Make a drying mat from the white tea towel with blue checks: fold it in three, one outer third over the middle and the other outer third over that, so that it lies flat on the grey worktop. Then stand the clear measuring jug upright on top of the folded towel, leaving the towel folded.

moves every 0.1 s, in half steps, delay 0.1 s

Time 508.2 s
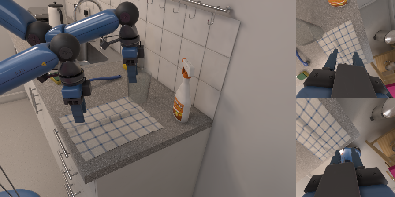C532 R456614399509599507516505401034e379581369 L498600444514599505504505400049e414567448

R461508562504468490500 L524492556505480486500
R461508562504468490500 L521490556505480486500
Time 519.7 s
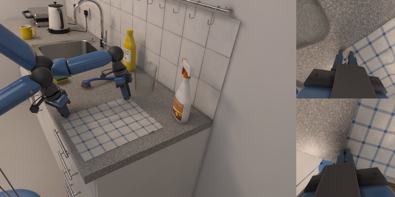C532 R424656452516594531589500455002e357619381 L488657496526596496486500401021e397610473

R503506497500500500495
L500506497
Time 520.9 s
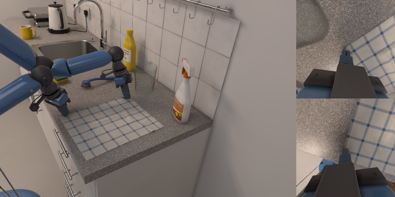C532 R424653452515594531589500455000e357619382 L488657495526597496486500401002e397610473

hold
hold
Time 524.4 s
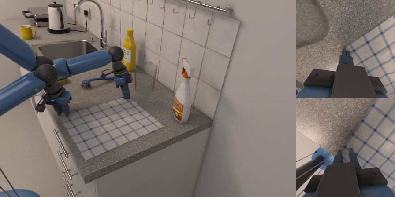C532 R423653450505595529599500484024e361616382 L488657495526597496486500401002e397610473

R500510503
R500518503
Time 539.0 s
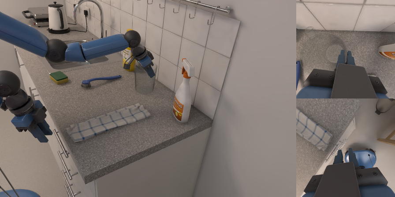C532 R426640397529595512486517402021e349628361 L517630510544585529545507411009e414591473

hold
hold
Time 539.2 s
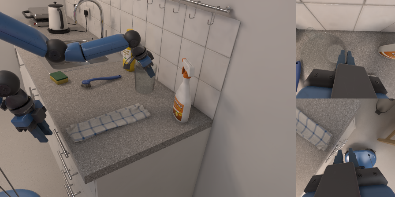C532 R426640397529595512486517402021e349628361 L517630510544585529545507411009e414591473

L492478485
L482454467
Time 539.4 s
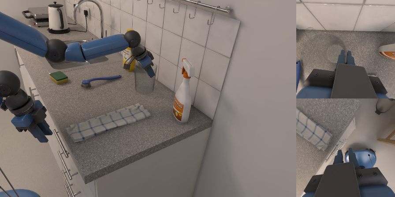C532 R426640397529595512486517402021e349628361 L516629510543586529545507411008e414592473

L470456441500502500500
L458474416
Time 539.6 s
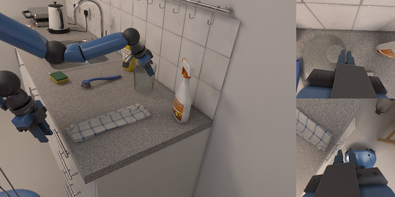C532 R426640397529595512486517402021e349628361 L514624505544586528545506411008e412595470

L453486404501504499500
L453492401
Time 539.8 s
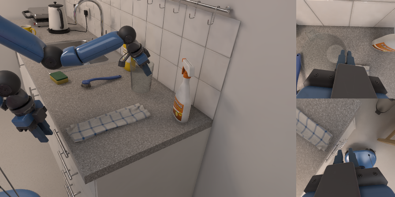C532 R426640397529595512486517402021e349628361 L509622495544586527544506410008e409601465

L452496402501504501500
L452496402501504501500
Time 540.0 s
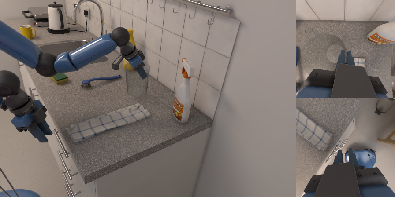C532 R426640397529595512486517402021e349628361 L505622487545585527543506410008e407604462

L452496402500504500500
L452496402500504500500
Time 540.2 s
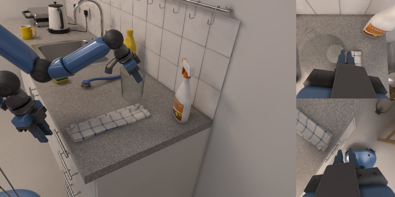C532 R426640397529595512486517402021e349628361 L499622474545585527541507409008e401610455

L452496402500504500500
L452496402500504500500
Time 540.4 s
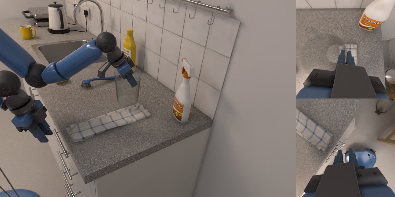C532 R426640397529595512486517402021e349628361 L494621464545585526540507408008e398613450

L452496402
L454496407500504500500
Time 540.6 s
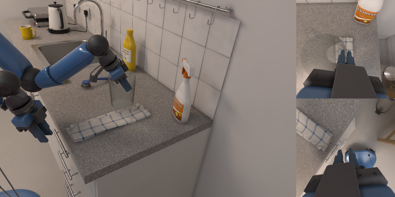C532 R426640397529595512486517402021e349628361 L490621456546585525539506408008e396614448

L464502425
L473510444
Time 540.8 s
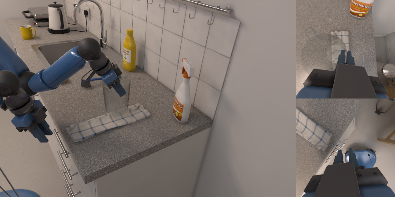C532 R426640397529595512486517402021e349628361 L484621443546585524537506407008e392616442

L482518467
L490526482
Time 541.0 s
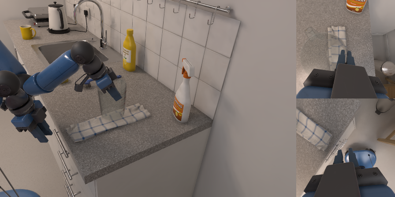C532 R426640397529595512486517402021e349628361 L481623438546585524537506407008e390617441

L494530489
L497526492
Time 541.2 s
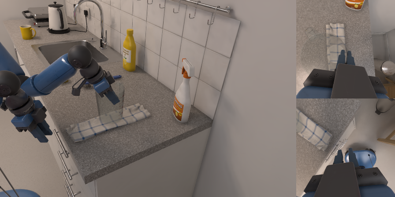C532 R426640397529595512486517402021e349628361 L480626436546586524537506407008e388619441

L498514496
L499504499501502501500
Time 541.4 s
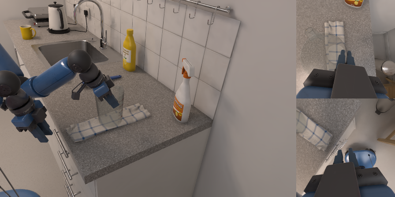C532 R426640397529595512486517402021e349628361 L480629436546585524537506407008e387619440

hold
hold
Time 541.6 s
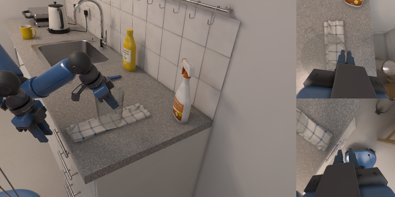C532 R426640397529595512486517402021e349628361 L480629435546585524537507407008e387619440

L499500501500498500522
hold
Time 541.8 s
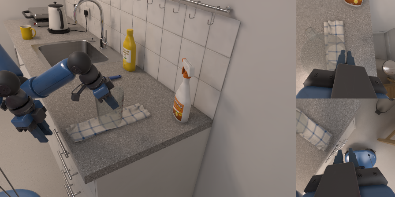C532 R426640397529595512486517402021e349628361 L480629436546586524536507407008e387619440

hold
L500500500
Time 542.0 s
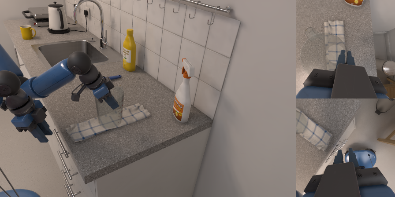C532 R426640397529595512486517402021e349628361 L480629436546585525537507407008e387619440

hold
hold
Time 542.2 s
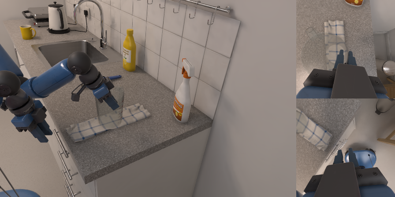C532 R426640397529595512486517402021e349628361 L480629436546586525537507407029e387619440

L499496499
L487476493
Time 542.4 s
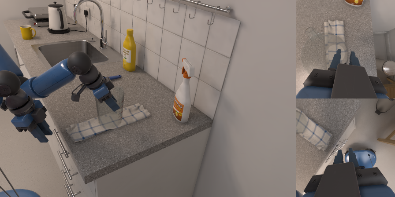C532 R426640397529595512486517402021e349628361 L480629436545586525537507407030e387619440

L474452487
L465434478
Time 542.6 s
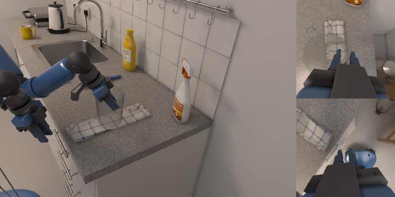C532 R426640397529595512486517402021e349628361 L478626435546585525537507407030e387619439

L464426471499502499500
L478432457496504493500
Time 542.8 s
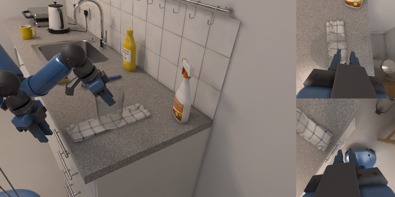C532 R426640397529595512486517402021e349628361 L474618432546585524537507407030e389617437

L493444444494508486500
L501460449494508486500
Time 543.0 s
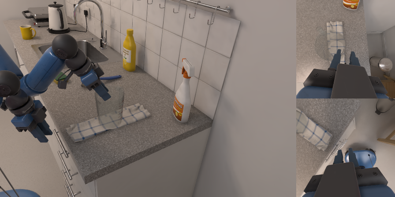C532 R426640397529595512486517402021e349628361 L472611427550584522535503406030e389616434

L503474465495504490500
L504488482
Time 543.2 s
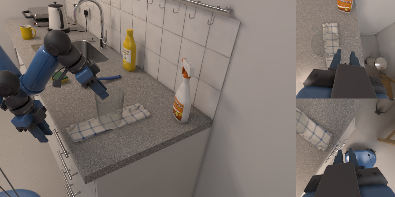C532 R426640397529595512486517402021e349628361 L473607422554582519532500405030e389616432

hold
hold
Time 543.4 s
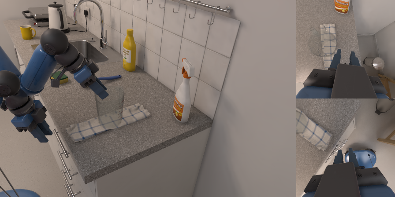C532 R426640397529595512486517402021e349628361 L473606420555581518532499405030e390615432

hold
hold
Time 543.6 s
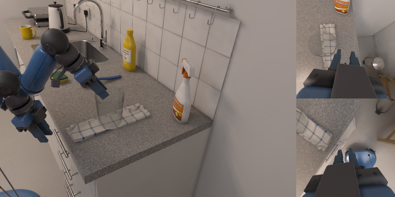C532 R426640397529595512486517402021e349628361 L473606420555581518532499405030e390615432

hold
hold
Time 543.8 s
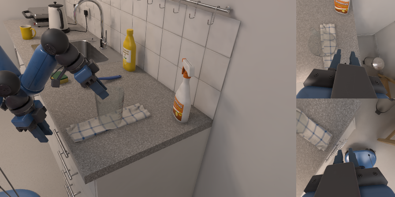C532 R426640397529595512486517402021e349628361 L473606420555581518532499405030e390615432

hold
hold
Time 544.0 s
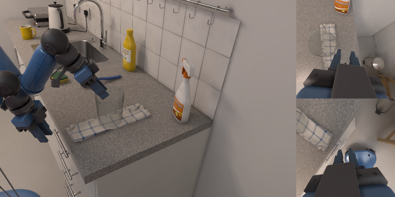C532 R426640397529595512486517402021e349628361 L473606420555581518532499405030e390615432

hold
hold
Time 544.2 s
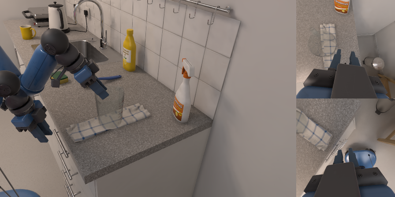C532 R426640397529595512486517402021e349628361 L473606420555581518532499405030e390615432

done
